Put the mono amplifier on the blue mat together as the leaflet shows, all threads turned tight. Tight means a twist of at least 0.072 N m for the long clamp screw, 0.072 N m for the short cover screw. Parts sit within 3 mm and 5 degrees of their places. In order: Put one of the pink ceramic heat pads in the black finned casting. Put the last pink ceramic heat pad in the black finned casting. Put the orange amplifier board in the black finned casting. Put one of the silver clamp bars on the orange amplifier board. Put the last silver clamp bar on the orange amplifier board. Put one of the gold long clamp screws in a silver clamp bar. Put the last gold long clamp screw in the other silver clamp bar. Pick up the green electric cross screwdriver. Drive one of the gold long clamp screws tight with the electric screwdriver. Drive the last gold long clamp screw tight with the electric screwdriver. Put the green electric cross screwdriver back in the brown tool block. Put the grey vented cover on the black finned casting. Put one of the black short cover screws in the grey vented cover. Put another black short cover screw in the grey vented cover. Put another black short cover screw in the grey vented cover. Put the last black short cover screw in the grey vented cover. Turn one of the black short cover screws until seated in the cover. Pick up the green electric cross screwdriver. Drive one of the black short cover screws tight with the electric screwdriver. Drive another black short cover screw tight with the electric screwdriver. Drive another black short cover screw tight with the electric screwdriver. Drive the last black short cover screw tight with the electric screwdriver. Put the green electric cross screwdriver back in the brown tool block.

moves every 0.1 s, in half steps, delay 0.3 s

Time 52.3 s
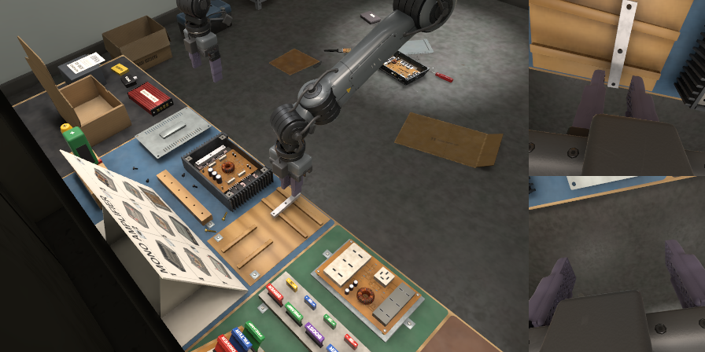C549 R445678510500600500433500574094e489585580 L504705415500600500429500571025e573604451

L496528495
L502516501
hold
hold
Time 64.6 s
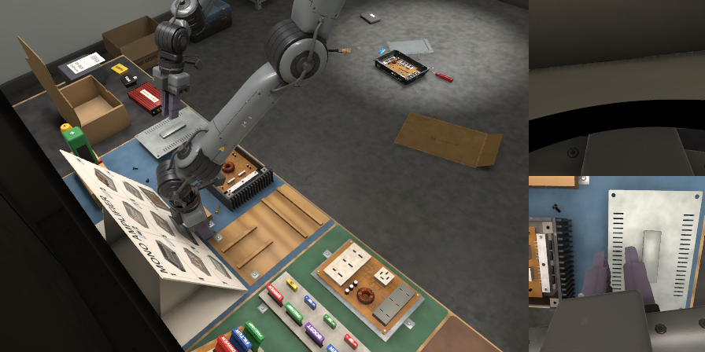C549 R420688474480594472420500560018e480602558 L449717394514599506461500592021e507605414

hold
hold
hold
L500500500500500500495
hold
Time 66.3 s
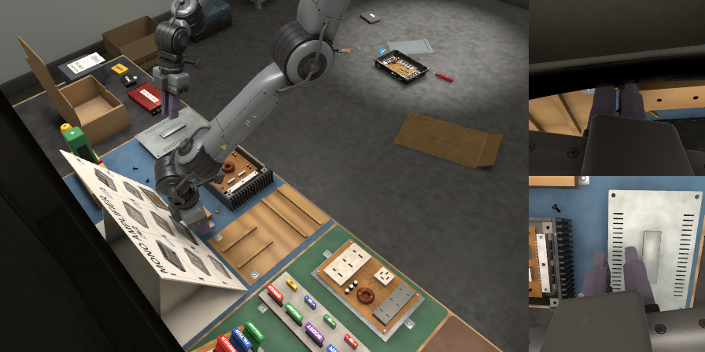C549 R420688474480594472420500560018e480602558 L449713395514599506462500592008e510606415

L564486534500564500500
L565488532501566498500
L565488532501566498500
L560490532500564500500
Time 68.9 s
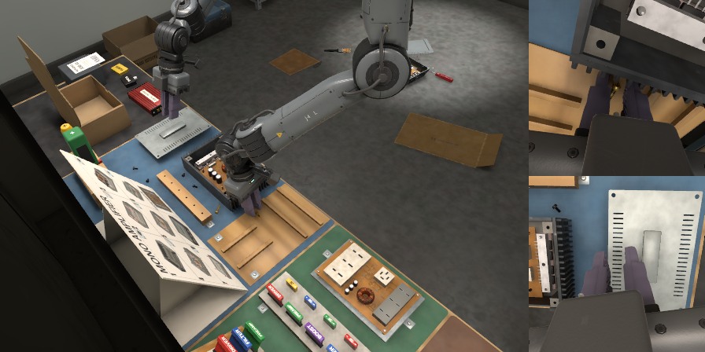C549 R420688474480594472420500560018e480602558 L479717410512599491561500579017e545611409

L500496500500494500500
L500490500500486500500
L502492501502470501500
L502494501501454503500
L504496500501444503500
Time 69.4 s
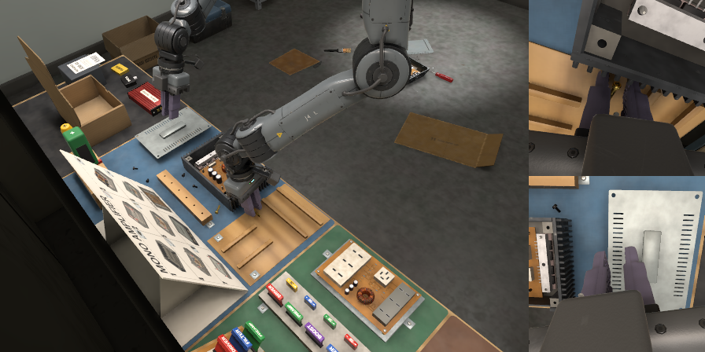C549 R420688474480594472420500560018e480602558 L479717410512599491560500580017e545611409

L503496499501440503500
L503496499501438503500
L503496499501438503500
L503496499499440502500
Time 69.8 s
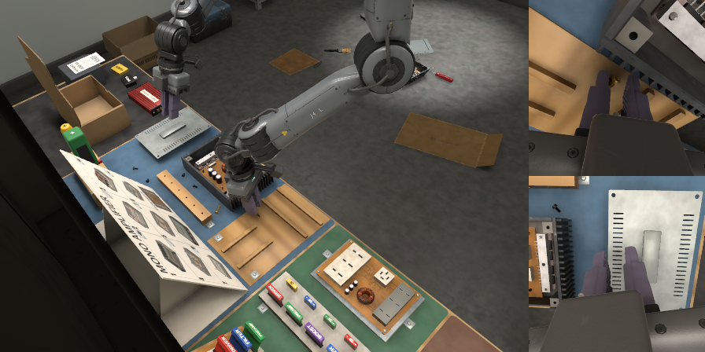C549 R420688474480594472420500560018e480602558 L480715410513599496531500595017e548612415

L503496499498440503500
L501496498498440503500
L503496499499440502500
L501496498498440503500
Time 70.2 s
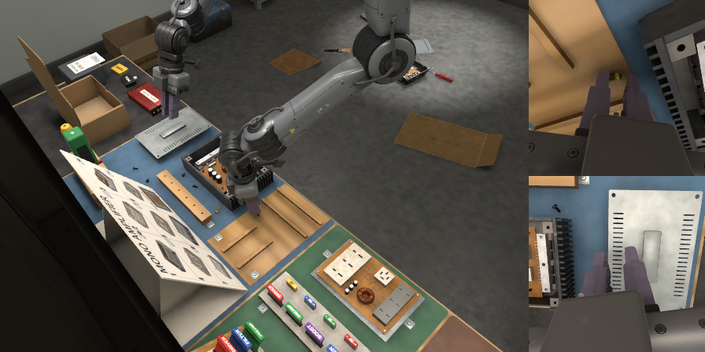C549 R420688474480594472420500560018e480602558 L480714410512599502484500599017e549613424

L501496498496440503500
L504496498497438501500
L501496498497438501500
L501496498497440501500
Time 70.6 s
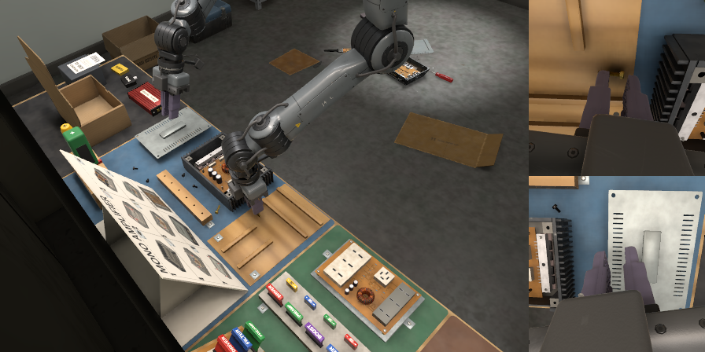C549 R420688474480594472420500560018e480602558 L481713409506600506437500577017e550613435

L502496497496440502500
L502496497496440502500
L502496497497440501500
L502496497496440500500
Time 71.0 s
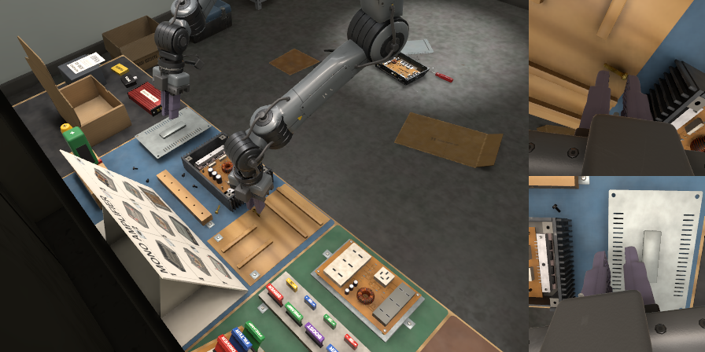C549 R420688474480594472420500560018e480602558 L481712409504600506411500545017e549612441

L502496497496440500500e489496524
L504496498498440499500
L503496495498440499500
L502496497497440498500e491496516
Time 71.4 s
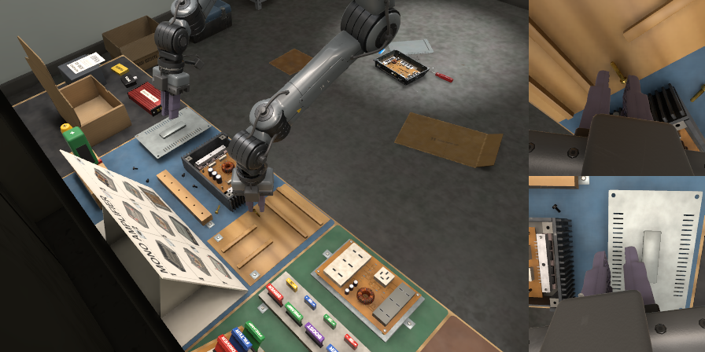C549 R420688474480594472420500560018e480602558 L481711408500600504400500500017e547611448

L504496498497440498500e502498505
L505496496497442498500e503500502
L504496497497448498500e503500499
L501496498498462499500
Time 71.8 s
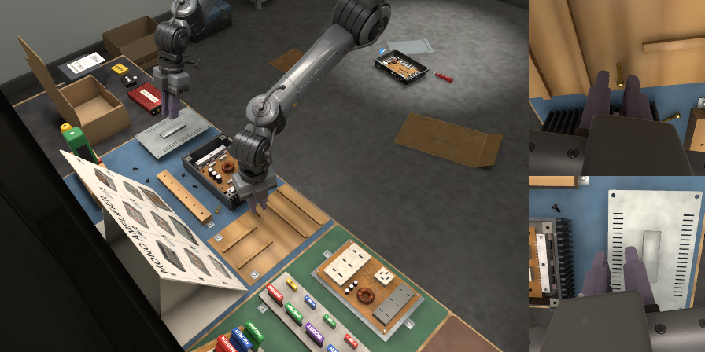C549 R420688474480594472420500560018e480602558 L482711407499600502411500454017e543610453

L501498498500476500500e501500498
L500500500500488500500
hold
hold
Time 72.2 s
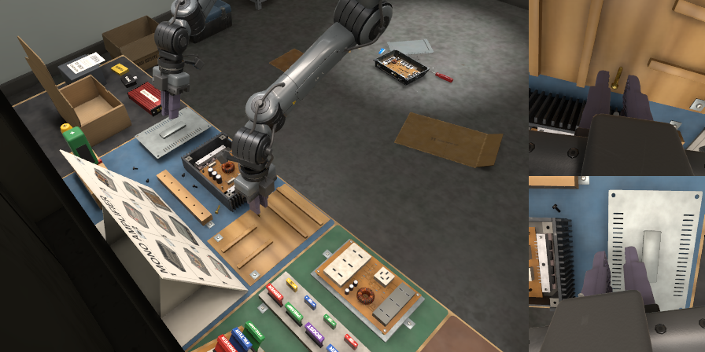C549 R420688474480594472420500560018e480602558 L483710406500600500435500424017e544610454

hold
L498504499500506500500
L498508499500512500500
L497514498500520500500
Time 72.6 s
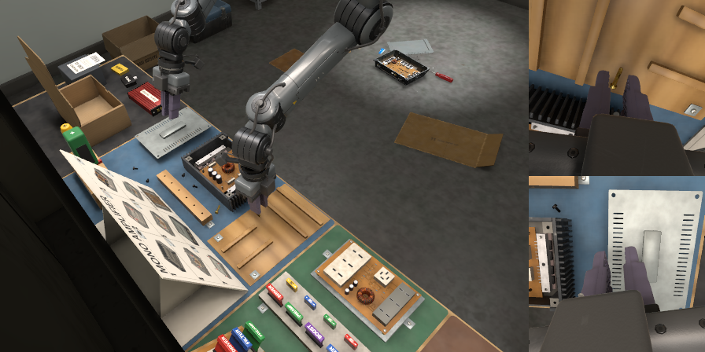C549 R420688474480594472420500560018e480602558 L483710406500600500439500421017e544610454

L495520497500526500500
L495522497500522500500
L497520498500514500500
L498520499500508500500
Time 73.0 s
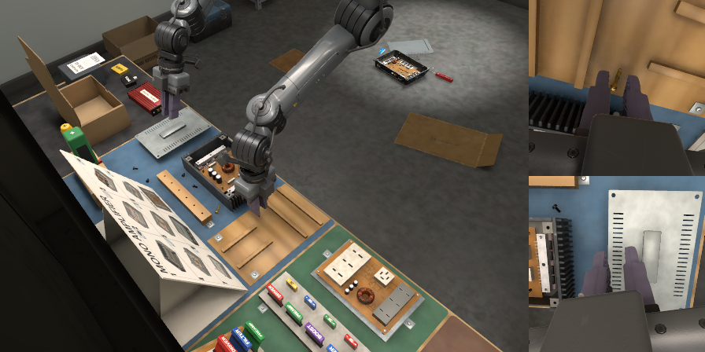C549 R420688474480594472420500560018e480602558 L483711406500600500432500427017e544611452

L500518500
L500510500
hold
hold
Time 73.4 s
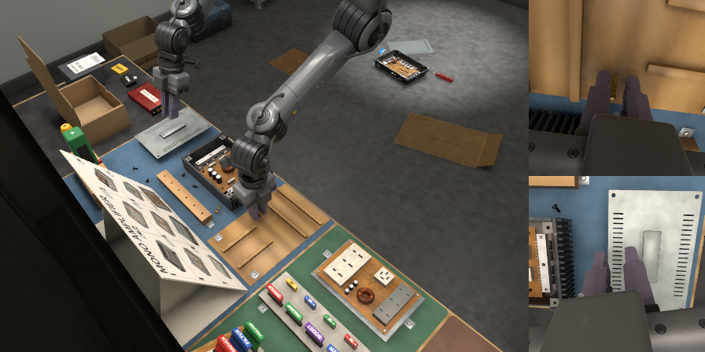C549 R420688474480594472420500560018e480602558 L482716406500600500424500436017e543611449

L500500500500500500493
hold
L500500500500500500493
hold
L500500500500500500495
hold
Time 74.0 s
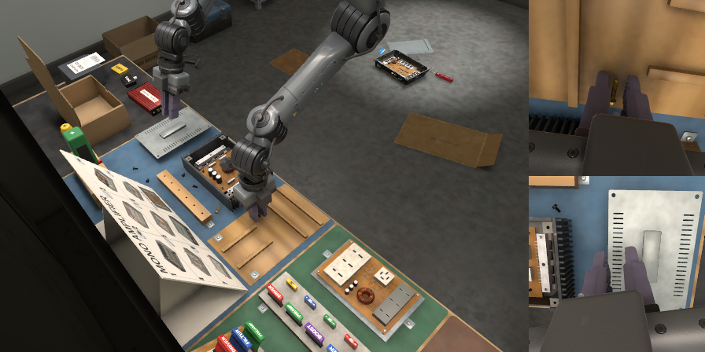C549 R420688474480594472420500560018e480602558 L482718406500600500423500436012e542611448

hold
L500500500500500500496
L500500500500500500497
hold
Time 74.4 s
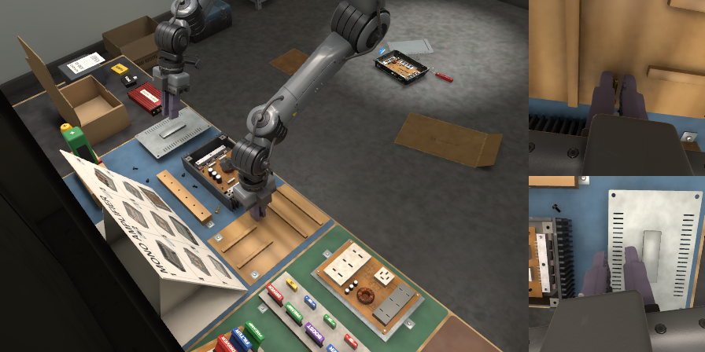C549 R420688474480594472420500560018e480602558 L482718406500600500423500436006e542611448

hold
hold
R503490495497500501500 L500488500
R511482485494498503500 L498472499
R533488459481492510500 L492456502502508501500
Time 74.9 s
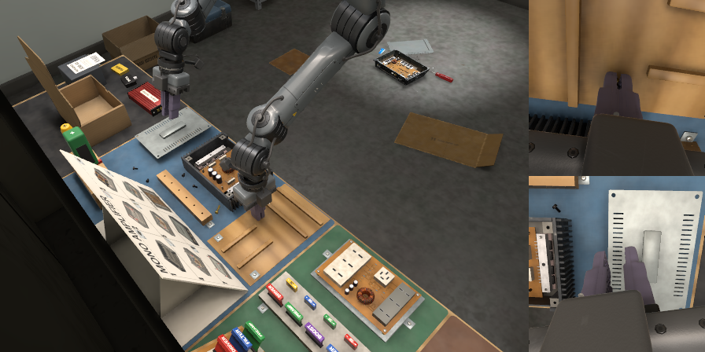C549 R420688474480594472420500560018e480602558 L482718406500600500423500436003e542611448

R551498430468488516500 L485446506504520500500
R565502413459486520500 L474448509509536500500
R572500405455484523500 L460456510512550502500
R573498403454484525500 L455462511512556502500
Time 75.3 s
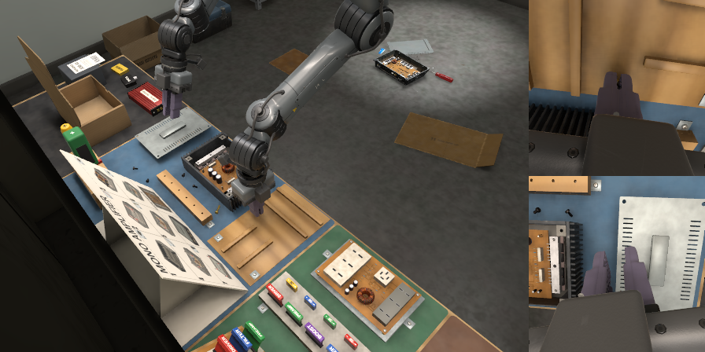C549 R423685470477591465418502557018e481601559 L481712406499600500422500438003e545611450

R573496403452484524500 L455462514512556502500
R576496405452484524500 L455462514514556503500
R575494407452484524500 L457462515515554502500
R572494414456484521500 L461464512512552502500
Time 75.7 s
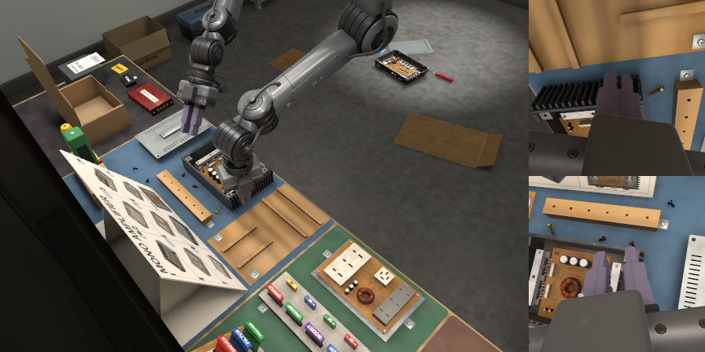C549 R439686449469570435412504546018e485601557 L473702408500600508405503468003e545612446

R564494424461486520500 L464468512511548501500
R547496446473490515500 L474478509509534500500
R528498467483494509500 L484486505506520501500
R512500486492496502500 L491492504503510502500
